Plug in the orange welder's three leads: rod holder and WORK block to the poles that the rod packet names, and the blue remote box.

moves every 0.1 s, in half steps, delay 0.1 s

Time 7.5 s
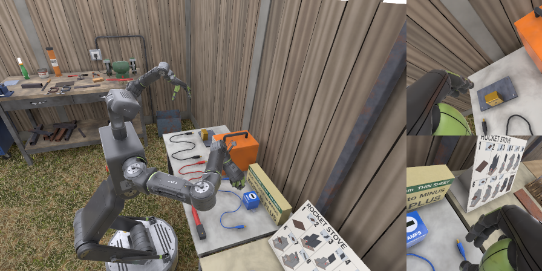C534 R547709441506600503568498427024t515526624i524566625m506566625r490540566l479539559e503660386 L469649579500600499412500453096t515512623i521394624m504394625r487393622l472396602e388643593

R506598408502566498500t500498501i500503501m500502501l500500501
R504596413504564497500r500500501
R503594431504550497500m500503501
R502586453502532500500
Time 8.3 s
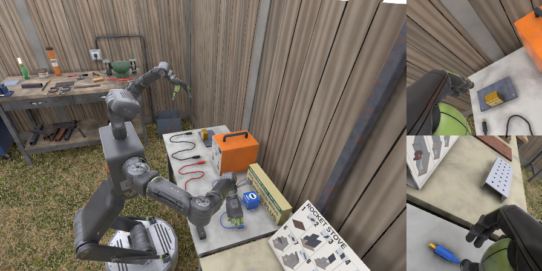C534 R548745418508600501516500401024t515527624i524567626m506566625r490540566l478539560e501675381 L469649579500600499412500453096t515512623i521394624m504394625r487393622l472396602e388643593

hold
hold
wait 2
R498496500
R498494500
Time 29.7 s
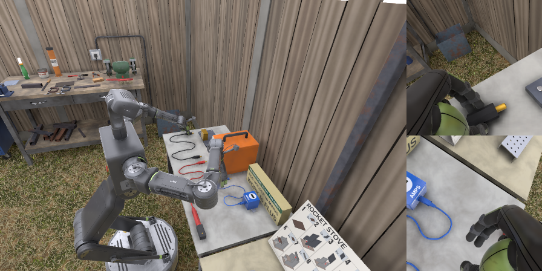C534 R529714459498592539523538410027t514525624i524568626m506567625r490540566l478539559e506664391 L475757638529596506521500402018t515472625i524438626m506438626r490460566l478461560e396683596

Lt502474490i498511495m499511494
L500494498t503472489i497513495m499513494r500500497l501500497
L500476498t502481494i498510497m499509496r500500497l501500497
L501456496t502483494r500500497
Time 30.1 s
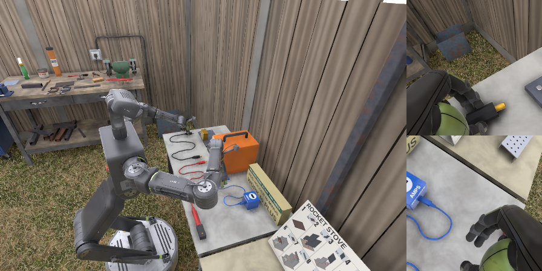C534 R529714459498592539523538410027t514525624i524568626m506567625r490540566l478539559e506664391 L475756637528596506521500402015t515469624i523438625m506438625r490460563l479461557e396683596

L502440486495498497500i499510497r500500497l500500498
L503436465485498496500t502481493r500500497l500500498
L505460431469496494500t502478492i498511496m500511495l500500498
L509492402456494490500t503475490i498513495m500512494r500499497l500499498e490494501
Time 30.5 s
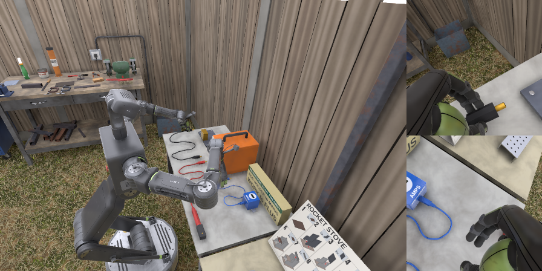C534 R529714459498592539523538410027t514525624i524568626m506567625r490540566l478539559e506664391 L476745632531595499523492403016t515469624i524438625m506438625r490460560l479461554e393679597

L513512403458496490500t503474490l500499498
L520516425465496493500m499513494
L527520458479498497500r499499499l500499499
L529518490
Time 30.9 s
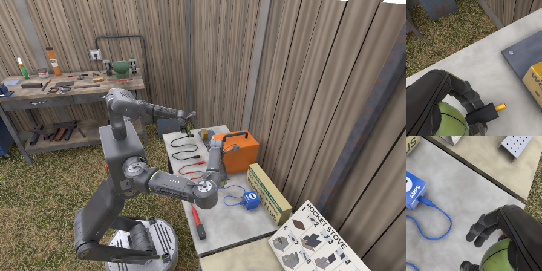C534 R529714459498592539523538410027t514525624i524568626m506567625r490540566l478539559e506663391 L480748613537589475525464410015t515469624i524439625m506439625r491459557l479459552e392679597

L518510502498500498500
Lr500499499l500499499
hold
hold
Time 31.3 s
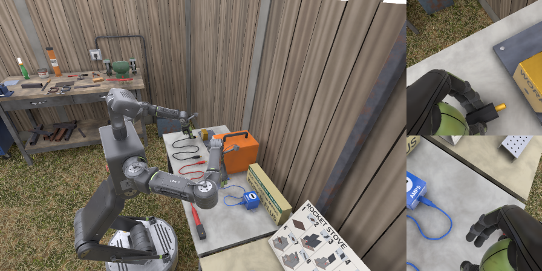C534 R529714459498592539523538410027t514525624i524568626m506567625r490540566l478539559e506663391 L483750613538589473524462411015t515469624i524439625m506438625r490458556l478458551e396681596

hold
hold
L498498500
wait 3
L512498502500496502500
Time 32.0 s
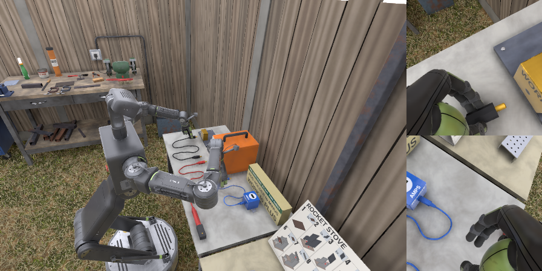C534 R529714459498592539523538410027t514525624i524568626m506567625r490540566l478539559e506663391 L483750614538589473524462411015t515469624i524439625m506438625r490458556l478458551e396681596

L525498505500492502500
L529498504500492502500
L525496505500494502500e533498491
L521496505e527496492
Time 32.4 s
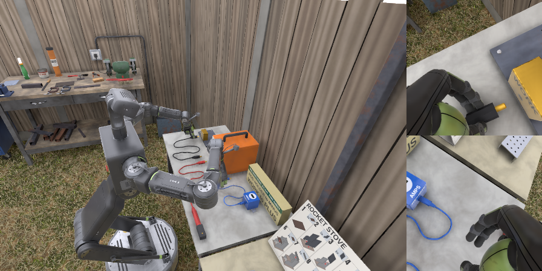C534 R529714459498592539523538410027t514525624i524568626m506567625r490540566l478539559e506663391 L487750615538589475528463412015t515469624i524439625m506438625r490458556l478458551e401682595

L515496504e519500493
L506496501e512500496
hold
hold
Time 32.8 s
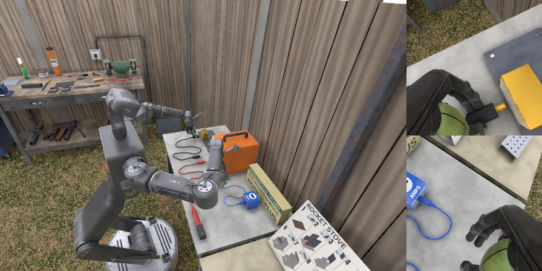C534 R529714459498592539523538410027t514525624i524568626m506567625r490540566l478539559e506663391 L491750616538589475530463412015t515469624i524439625m506438625r490458556l478458551e405681594

hold
L500496500
L504496501
L508496501500498500500
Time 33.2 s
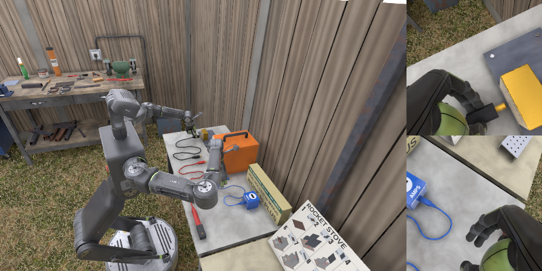C534 R529714459498592539523538410027t514525624i524568626m506567625r490540566l478539559e505664391 L491750616538589475530463412015t515469624i524439625m506438625r490458556l478458551e406681594

L508496503
L508496503
L510496503t505474490r500499500
L510498501
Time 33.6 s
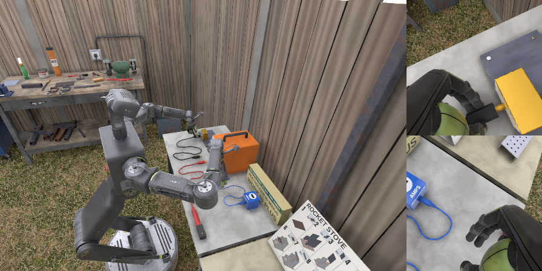C534 R529714459498592539523538410027t514525624i524568626m506567625r490540566l478539559e506664391 L493750617538589475530463412015t515469624i524439625m506438625r490458556l478458551e408681593

L508498503
L510496503
L512496502
L514496502
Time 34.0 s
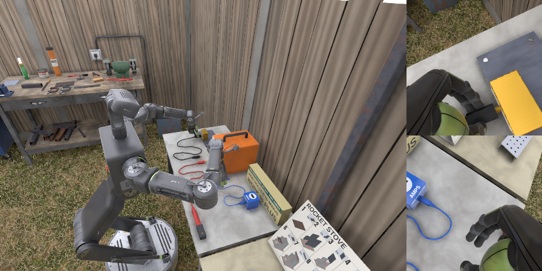C534 R528714459498592539523538410027t514525624i524568626m506567625r490540566l478539559e506664391 L495750617538589475530463412015t514469624i524439625m506438625r490457556l478458551e410682592

L514496502
L498496498
L495496497
hold
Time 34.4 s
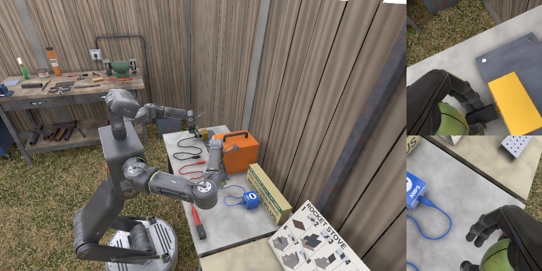C534 R529714459498592539523538410027t514525624i524568626m506567625r490540566l478539559e506664391 L495750618538589475530463412015t515469624i524439625m506438625r490457556l478458551e411682592

hold
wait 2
L500496498t507469486i498515494m499515492
L502494498500500498500t508463482i497518493m499518491
L508494497t508462481i497519492m499519490
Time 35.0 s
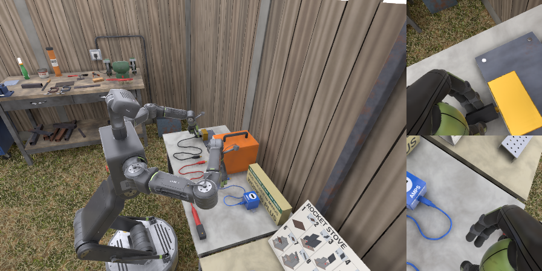C534 R529714459498592539523538410027t514525624i524568626m506567625r490540566l478539559e506664391 L495750617538589475530463412015t515469624i524439625m506438625r490457556l478458551e411682592

L514494496
L519494493500502498500
L523494493499502496500
L525492493
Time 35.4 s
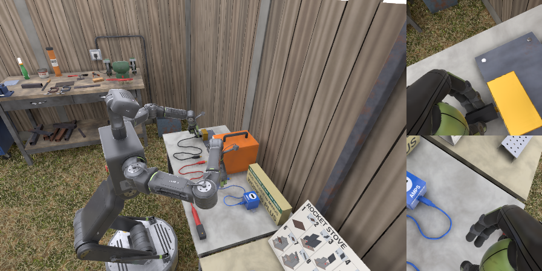C534 R528714459498592539523538410027t514525624i524568626m506567625r490540566l478539559e506664391 L496750617538589475531463412014t515469624i525439625m506438625r490457556l478458551e412682591

L523492491501502496500
L523492491t505463481
hold
hold
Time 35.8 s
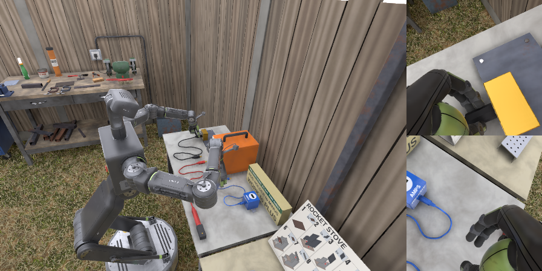C534 R528714459498592539523538410027t514525624i524568626m506567625r490540566l478539559e506664391 L497750618538589476531463412014t514468624i525439625m506438625r490457556l478458551e413682591

hold
L511494492
L503496494499502496500
L497496494500502498500
L493498495500502500500
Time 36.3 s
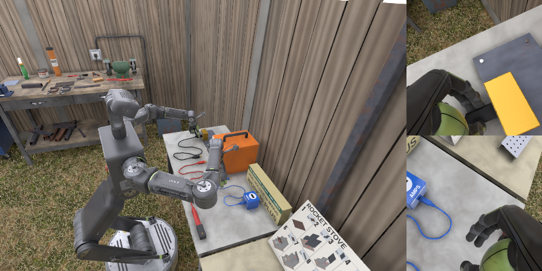C534 R528714459498592539523538410027t514525624i524568626m506567625r490540566l478539559e506664391 L497750617538589476531463412014t514468623i525439625m506438625r490457556l478458551e412682591

L493498495
L495498495500500500500
hold
hold
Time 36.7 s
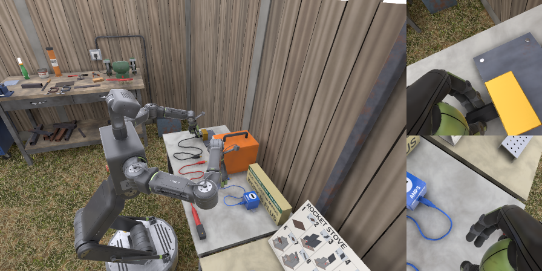C534 R529714459498592539523538410027t514525624i524568626m506567625r490540566l478539559e505664390 L496750617538589476531463412015t515468624i525439625m507438625r490457556l478458551e411682592

L495496497t502471487i496515494m499515493
L494496497t500490497i498505498m499505498
L492496497t500501500i500499500m500499500
L490494497t500503500i501497500m500497500
L482484500t500505500i501496500m500496500
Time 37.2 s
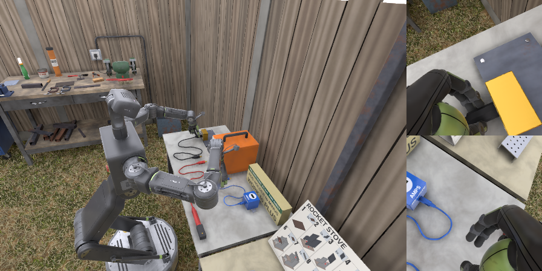C534 R529714459498592539523538410027t514525624i524568626m506567625r490540566l478539559e505664390 L496750617539589476530463412017t516469624i525437625m507437626r490457556l478458551e411682592

L474474502t499509500i499492500m500492500r500502503l501502502
L464462501t499507501m499494500r500502506l500501503
L451456499t500504501i499496500r500500505l501502506
L442454492r500501503l500501503
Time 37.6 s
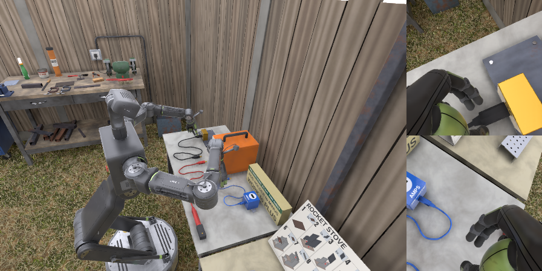C534 R529714459498592539523538410027t514525624i524568626m506567625r490540566l478539559e505664391 L491745617538589476531463412032t515477624i525430625m507429626r490459559l478459553e405680594

L441458484t500499500i499500500r500500502l501502503e439478514
L451468484r500500502l500501503e457478510
L466480488r500500502e473486506
L483490494r500500502e486498502
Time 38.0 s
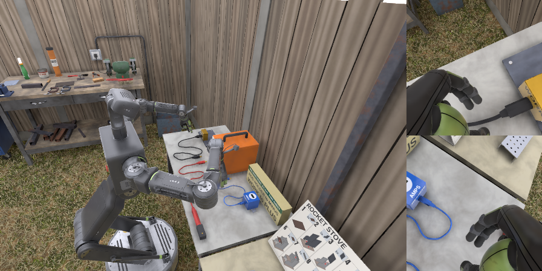C534 R528714459498592539523538410027t514525624i524568626m506567625r490540566l478539559e506663391 L480737615539589476531463412034t515478625i524429625m506429625r490459563l479461557e393675597

L494494497r500500502l500500501
Lr500500502
Lr500501501
hold
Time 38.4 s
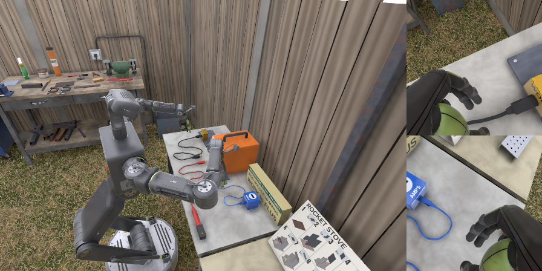C534 R529714459498592539523538410027t514525624i524568626m506567625r490540566l478539559e506664391 L478736615538589476531463412034t515478625i524429625m506429625r490459565l478461559e391675598

B499494500
B497484500
B494471500
B492460500
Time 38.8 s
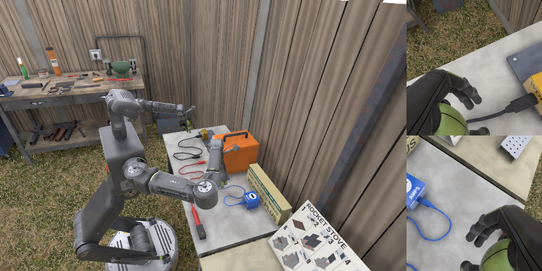C534 R529714458498592538523537410027t514525624i524568626m506567625r490540566l478539559e506664388 L478736613538589475531462413034t515478625i524429625m506429625r490460566l478461559e391675595

B490451500
B489445500
B487440500
B487437499
